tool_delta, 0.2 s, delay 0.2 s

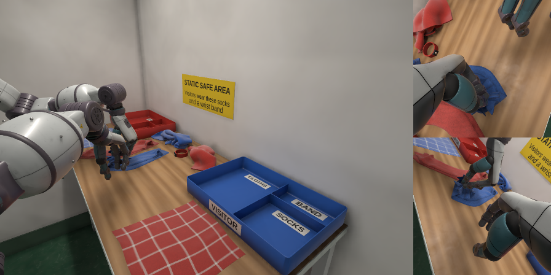R -320 387 689, 0 100 0, 24 0 97, 44, tips 21 26 153, 30 90 155, 6 90 154. L -386 414 881, -50 87 1, -87 -50 3, 0, tips 20 -50 153, 29 -60 154, 6 -63 154. Base. Camera 477, 0 36 93, 100 -1 0

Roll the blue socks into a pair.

R500500500500500500501t500500500i500500500 L500480497483500500500t505469486i500521490m501510495 B500500500
